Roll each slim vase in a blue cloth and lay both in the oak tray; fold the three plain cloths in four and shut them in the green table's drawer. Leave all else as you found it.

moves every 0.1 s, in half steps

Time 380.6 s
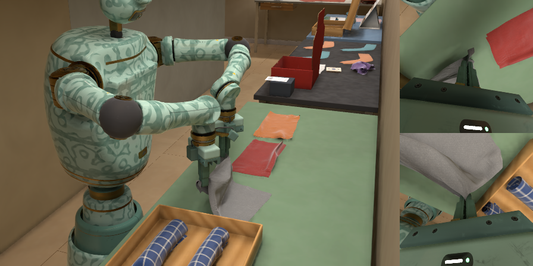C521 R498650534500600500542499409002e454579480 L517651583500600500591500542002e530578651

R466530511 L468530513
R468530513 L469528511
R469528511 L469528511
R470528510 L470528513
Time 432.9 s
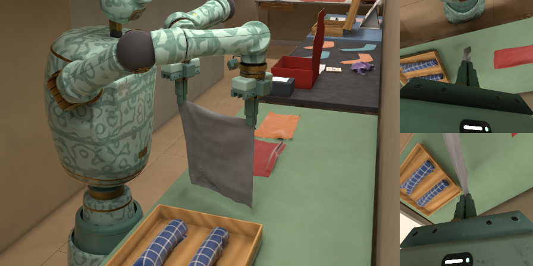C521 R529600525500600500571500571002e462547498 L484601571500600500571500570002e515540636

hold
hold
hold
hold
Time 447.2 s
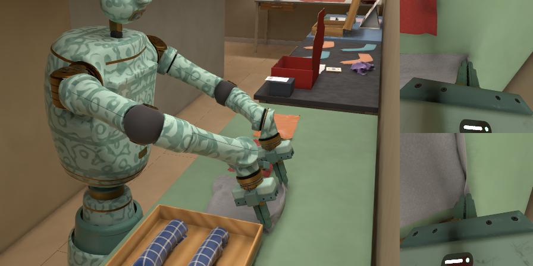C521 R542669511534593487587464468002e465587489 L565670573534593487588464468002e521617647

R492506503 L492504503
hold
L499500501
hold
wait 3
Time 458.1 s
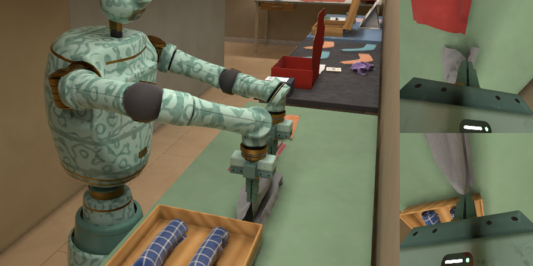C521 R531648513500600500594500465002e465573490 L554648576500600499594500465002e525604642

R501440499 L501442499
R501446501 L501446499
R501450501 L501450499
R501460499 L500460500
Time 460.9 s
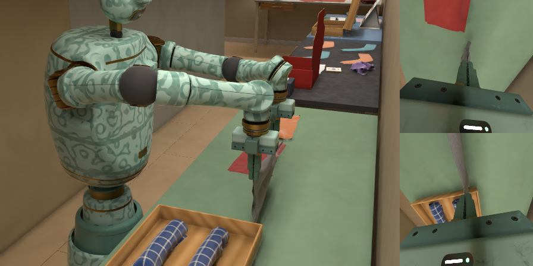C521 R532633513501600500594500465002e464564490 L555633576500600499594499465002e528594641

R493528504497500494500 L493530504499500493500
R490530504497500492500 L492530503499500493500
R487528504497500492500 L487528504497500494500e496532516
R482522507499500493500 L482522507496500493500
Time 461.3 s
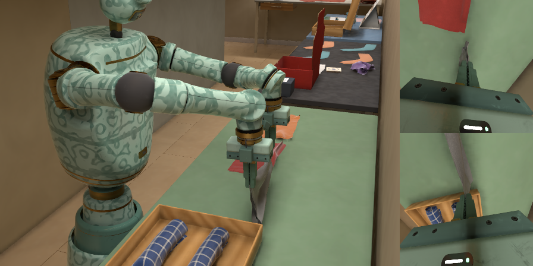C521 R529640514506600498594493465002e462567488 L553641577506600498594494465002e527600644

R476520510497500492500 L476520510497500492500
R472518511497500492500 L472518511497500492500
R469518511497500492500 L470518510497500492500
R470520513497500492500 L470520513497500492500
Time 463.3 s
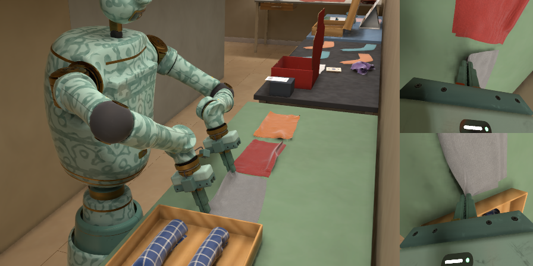C521 R501667524533593487587464467002e449581477 L524667588534593487587464468002e518624664

R480514509500500497500 L480514509
R484512507 L482512507499500499500
R486510506499500499500 L486510506
R487508504 L490508504
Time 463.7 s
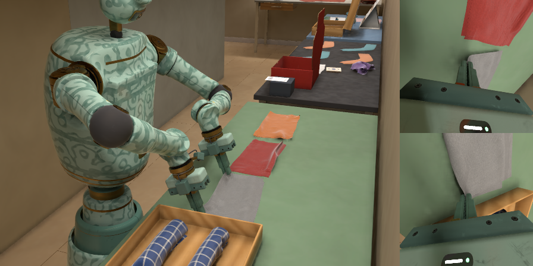C521 R497669526535593487587463468002e449583477 L521670589535593487587463468002e516626666

L494504503
R497500500
hold
hold
R500500500500500500510 L497500500500500497500
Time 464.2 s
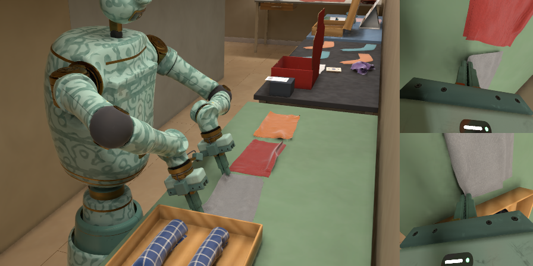C521 R497670526535593487587463468002e449583477 L520670589535593487587463468002e516626666

R499500501500500500506
hold
L500498500
R500498500499500499507
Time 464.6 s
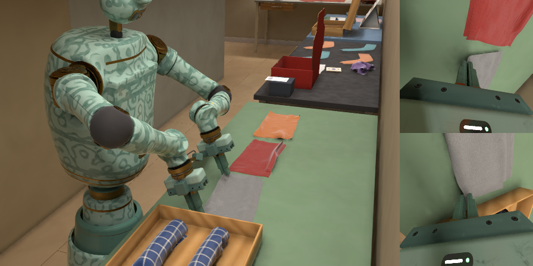C521 R497670526535593487587463468010e449584477 L520670589536593487587462468002e516627666

R497498500
hold
hold
R499498501500500500506
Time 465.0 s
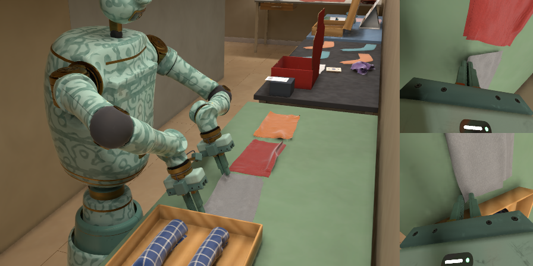C521 R496670526535593486587462468019e449584477 L520670589536593487587462468002e516627666

R497498503
R492490503500500500504
R483476506
R482466507500500500505
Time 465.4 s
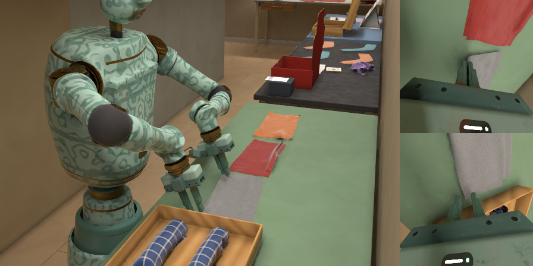C521 R494666527535593486587462468028e448582476 L520670589536593487587462468002e516627666

R486466506
R500472500501502504506
R517480491504508510500e503480503
R534486483509514517506e509480506
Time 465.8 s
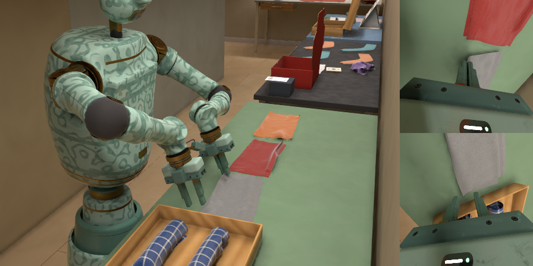C521 R495661526530594487587467464040e447578476 L520670589536593487587462468002e516627666

R547490479511518523500
R552492476513520524504
R548494477511520523500
R545500480511522520500
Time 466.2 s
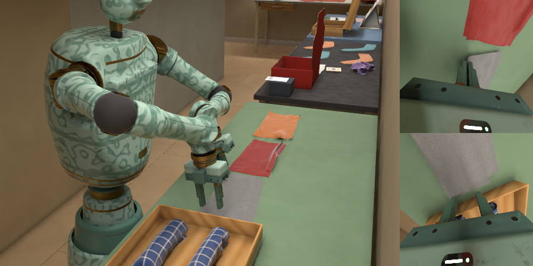C521 R506660521512599493585486449044e451576478 L520670589536593487587462468002e516627666

R544506482511524517500
R537510483510524516505
R531512486509522511500
R521508490507514507500
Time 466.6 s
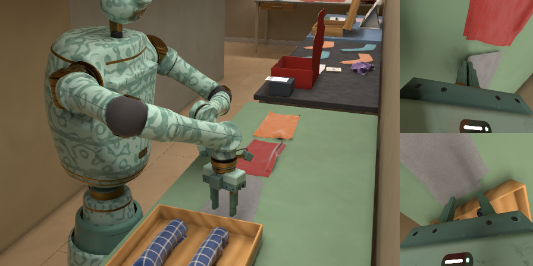C521 R514662518501600500576499435049e457579482 L520670589536593487587462468002e516627666

R508504497503506503500
hold
hold
R499498499
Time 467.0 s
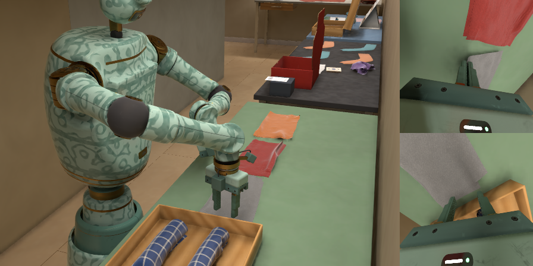C521 R514662518500600500575500434049e458580483 L520670589536593487587462468002e516627666

hold
hold
R499498499
hold
hold
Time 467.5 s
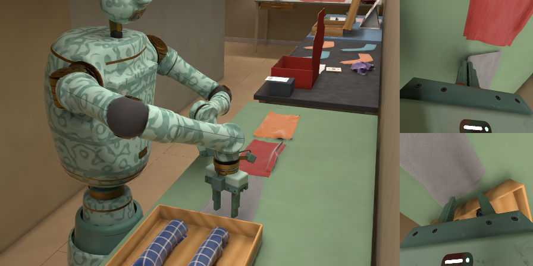C521 R514662518500600500575500434049e457580482 L520670589536593487587462468002e516627666

hold
R499512501500504500500
R497526503501508501500
R496534501501508501500
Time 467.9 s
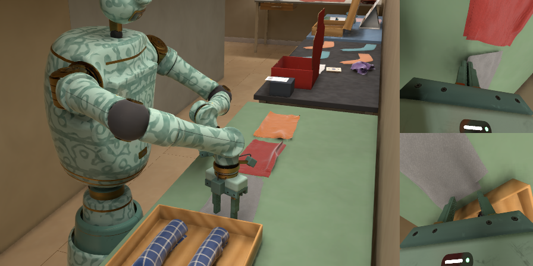C521 R514666518499600501573501431049e458581483 L520670589536593487587462468002e516627666

R496530501501506501500
R497516503
R499504501500502500500
hold
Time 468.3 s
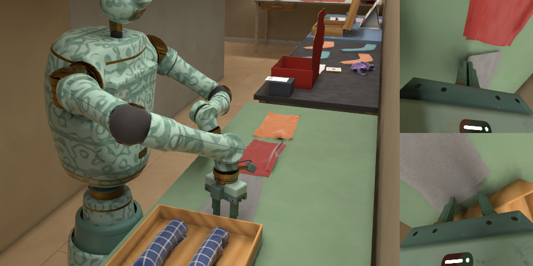C521 R514669518499600501571502430049e458584483 L520670589536593487587462468002e516627666

hold
R500502500
R500508500
R500512500
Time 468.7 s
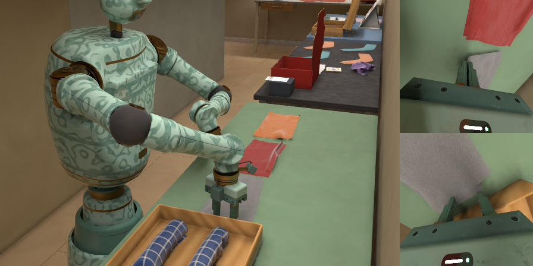C521 R514670518499600501571502429049e458585483 L520670589536593487587462468002e516627666

R500512500
R500512500
R499510501
hold
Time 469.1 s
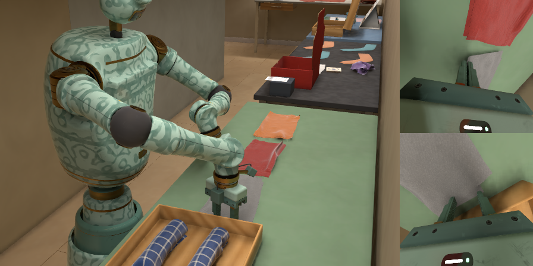C521 R514672518499600501571501429049e459586484 L520670589536593487587462468002e516627666

hold
R494506500500492500504
R492506500500484500508
R490506501499484501500
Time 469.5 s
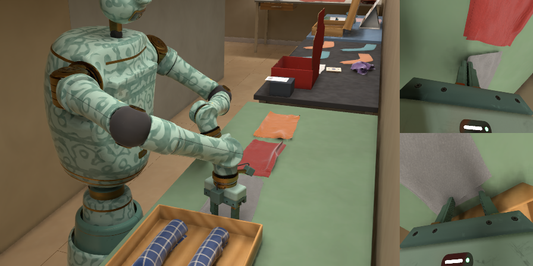C521 R513672518499600501576501435057e458586483 L520670589536593487587462468002e516627666

R490506501499486501504
R490504501501488501500
R492504500501490501504
R492506500500492500500
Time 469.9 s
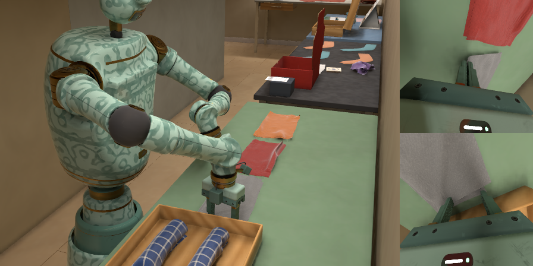C521 R512672518499600501581501441064e458585483 L520670589536593487587462468002e516627666

R492506500500492500504
R492504500501492501500
R492504500499492501504
R492506500499492501500
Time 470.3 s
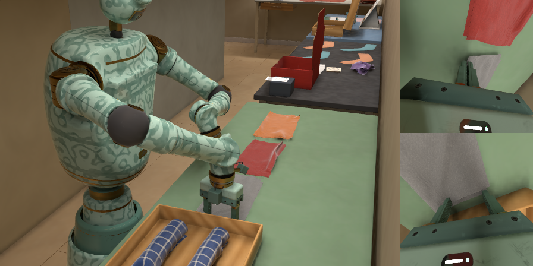C521 R511672518499600500584501446072e457585482 L520670589536593487587462468002e516627666

R492504500500492500504
R492504500500494500500
R493504499501494501504
R494504500
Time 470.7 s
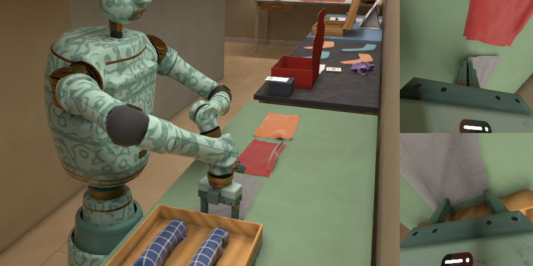C521 R510672518499600501586501449079e457584482 L520670589536593487587462468002e516627666

R494506500500498500500
hold
hold
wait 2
R497500500 L500500500500500500510
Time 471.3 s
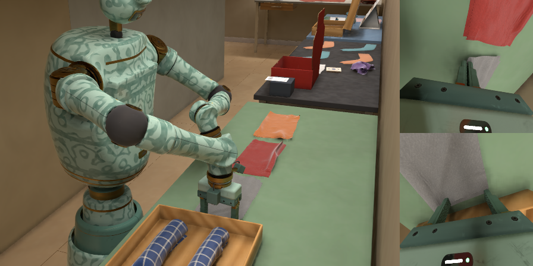C521 R510672518500600501586501450079e456584482 L520670589536593487587462468002e516627666

R497496500 L499500501500500500513
R497488500
R500482500500500500495 L496498501500500500505
R500478500500500500496 L493494501
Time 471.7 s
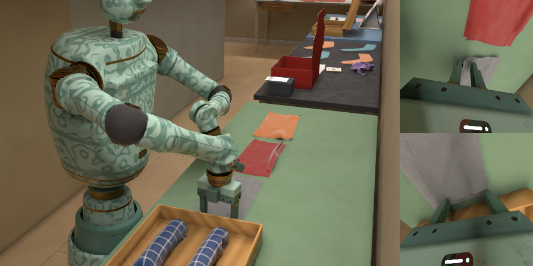C521 R510670518499600501586501450078e456583481 L520670589535593487587462468020e516627666

R499474501500500500491 L492490503500500500505
R499468501 L489480506
R500462500500500500496 L484468507500500500503
R500462500 L482464507
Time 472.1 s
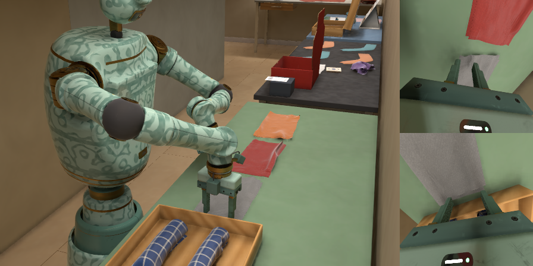C521 R510663518499600501586501450065e455580481 L517666590535593487587462468028e517625666

R500460503499502501500 L483464509
R500460506499510501500 L486464511500504500500
R503458511500520500496 L489462517500508500504
R504458516500528500500 L490462521500512500500
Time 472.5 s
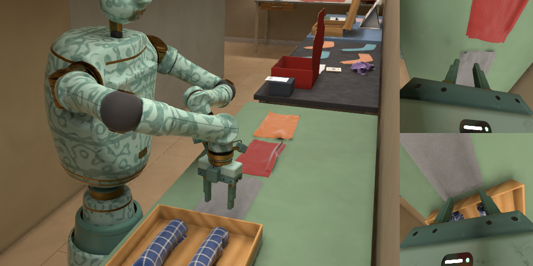C521 R510655520499600501582501443061e454575481 L514658593535593485586462465032e520620666

R504458518499534499497 L489462523501512501500
R503460520499536499500 L492464523501514501500
R504462518499534499500 L493468521500514500504
R503470517500530500500 L494472520500512500500e501488521
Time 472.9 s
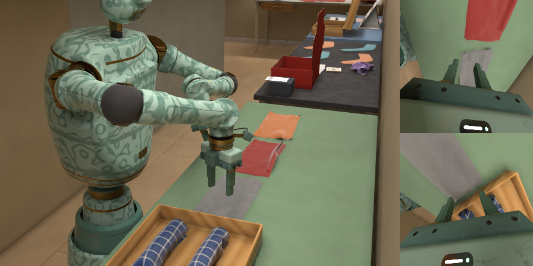C521 R511646523500600500565500424058e455572482 L512651597533593482582462457036e522615671

R501476513500522500500e501482504 L496478516500508500500
R500486506500512500500 L497488508500504500500
R500494503500504500497
R499500501500500500497
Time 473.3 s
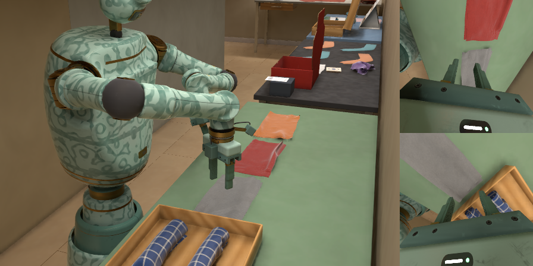C521 R511643525500600500557500418056e456569482 L512648599532593481580462453036e522614674

hold
hold
R500500500
hold
hold
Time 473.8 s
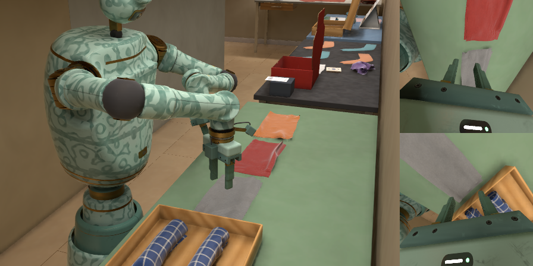C521 R511643525500600500557500418055e456569482 L512648599532593481580462453036e522614674

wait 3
R499500501
hold
hold
R499498501
hold
hold
B500503507
B501507519
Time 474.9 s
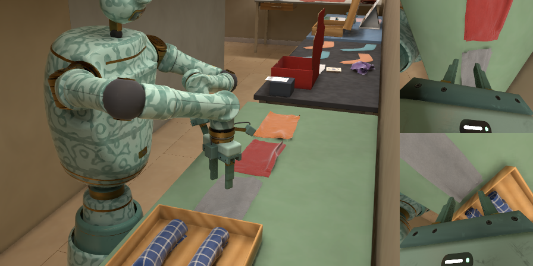C521 R512643526500600500558500418055e457569483 L512648600532593481580462454036e521614675

L500500503 B501512533
B501517545
B501522555
B501525564
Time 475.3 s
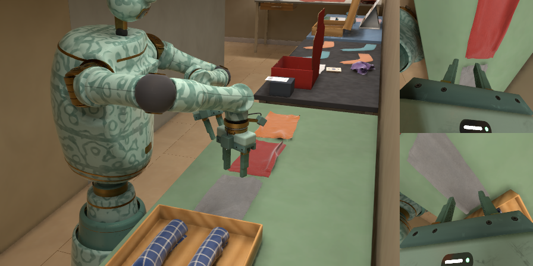C521 R524643546500600500568500426055e475569496 L515648619535593485586462464036e515614694

B500527570
B500529575
B500529577
B501529576
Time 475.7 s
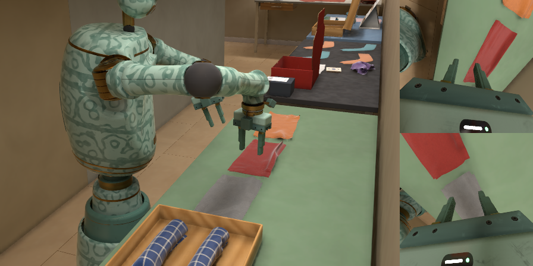C521 R539643583500600500582500443055e502569524 L514648652537593493591462484036e497614726

B501528572
B501525565
B500522557
B500518547
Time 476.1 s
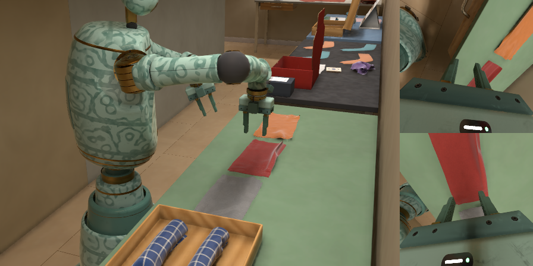C521 R545643619500600500592500460055e520569553 L507648682538593500593462502036e476614751

B501513534
B501508521
hold
hold
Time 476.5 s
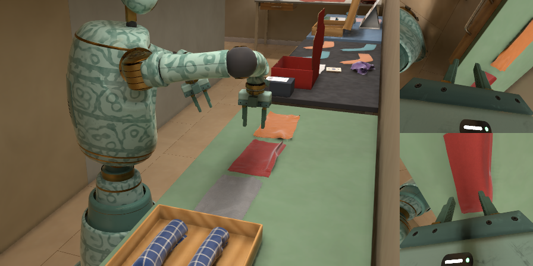C521 R545643632500600499594500467055e526569565 L503648692537593503592462509036e467614758

L500500500 B500500500
L506506520500502497500
L511510542500504497500
L516514558500506494500
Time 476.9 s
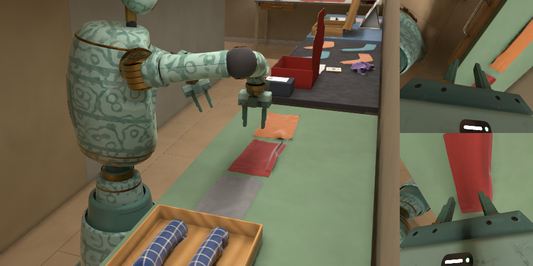C521 R545643632500600500594500467055e525569565 L504649696538592503592462508036e463615761

L519518564501506493500
L519522569501508493500
L519522572500508492500
L517524568500510492500
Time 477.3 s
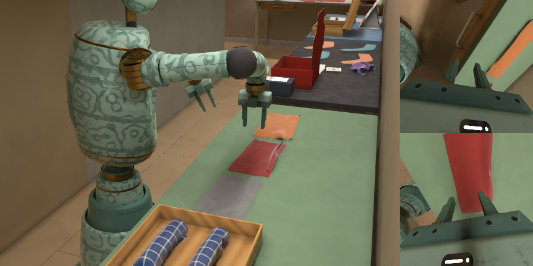C521 R545643632500600500594500467055e525569565 L508654711543590501590457502036e446616770

L513528564500512489500
L504532558500514486500
L494534554499518482500
L485536550497522477500
